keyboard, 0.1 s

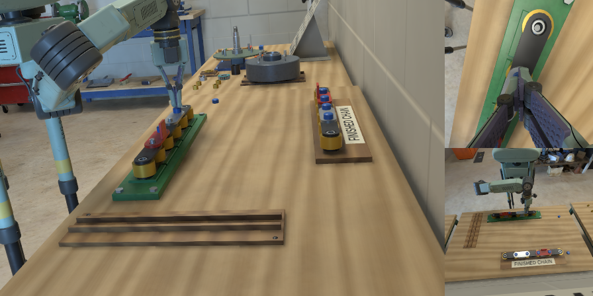R -143 286 1196, 0 100 0, 98 0 20, 0. Base. Camera 380, -3 33 94, 100 9 0

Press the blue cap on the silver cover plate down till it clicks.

> z27
